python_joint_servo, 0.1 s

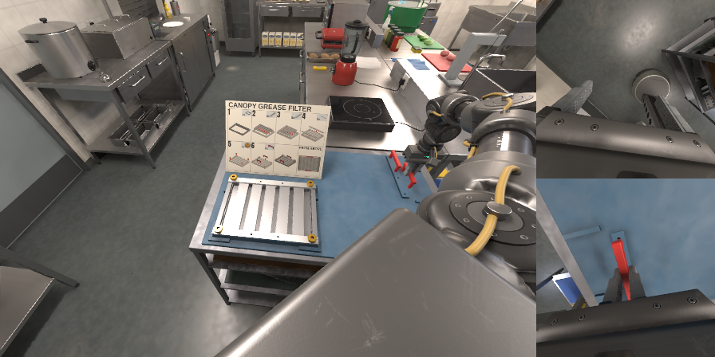R joints 75 83 -108 45 -64 21 98, 264 -826 100, 0 -1 -100, 66 75 0, 13. L joints -28 125 23 116 -67 23 136, 417 475 326, 0 0 -100, 0 -100 0, 110. Torso joints 906. Base. Head -35 48. Camera 114 -45 700, 55 -38 -74, -57 -82 0
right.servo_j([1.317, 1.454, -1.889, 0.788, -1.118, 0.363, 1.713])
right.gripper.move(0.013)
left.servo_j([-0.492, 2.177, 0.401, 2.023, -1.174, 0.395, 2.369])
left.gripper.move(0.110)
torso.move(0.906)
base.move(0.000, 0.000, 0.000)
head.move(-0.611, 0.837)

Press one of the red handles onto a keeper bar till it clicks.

right.servo_j([1.367, 1.478, -1.868, 0.849, -1.164, 0.303, 1.657])
right.gripper.move(0.000)
left.servo_j([-0.493, 2.178, 0.402, 2.023, -1.173, 0.395, 2.370])
